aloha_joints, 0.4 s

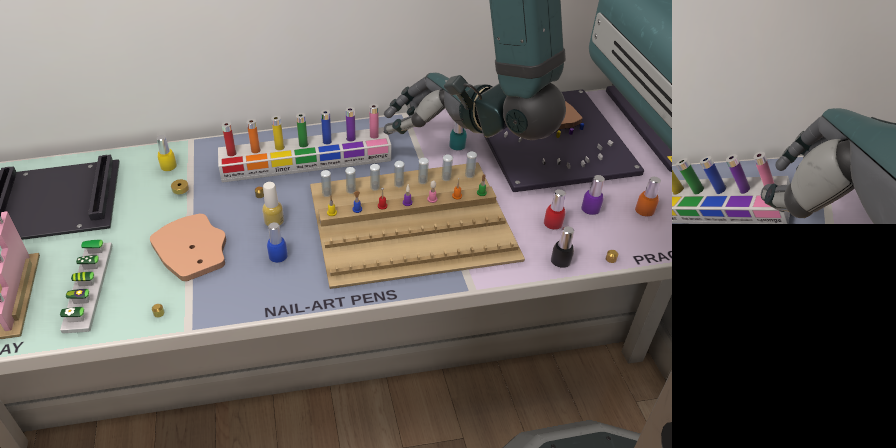R joints -33 85 111 -81 64, 457 297 71, 23 79 -57, 97 -23 7, 10, tips 15 29 124, 15 65 125, 7 44 71. Torso joints 825. Base. Camera -391 500 674, 72 -9 -68, -17 -98 -5
[-0.568, 1.480, 1.931, -1.415, 1.110, 0.11, 0.015, 0.029, 0.124, 0.015, 0.065, 0.125, 0.007, 0.044, 0.071, 0.825, 0.000, 0.000, 0.000]

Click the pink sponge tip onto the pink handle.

[-0.613, 1.315, 2.141, -1.268, 0.683, 0.10, 0.016, 0.028, 0.124, 0.015, 0.065, 0.125, 0.006, 0.044, 0.073, 0.825, 0.000, 0.000, 0.000]
